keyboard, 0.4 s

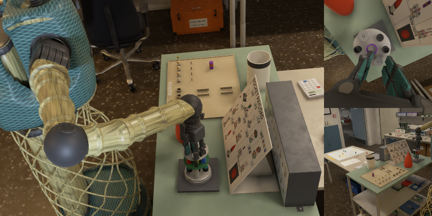R -27 1149 1011, 0 100 0, 67 0 -74, 34. Base. Camera 1349, -9 67 74, 99 13 0

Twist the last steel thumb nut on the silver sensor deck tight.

> s5 q37
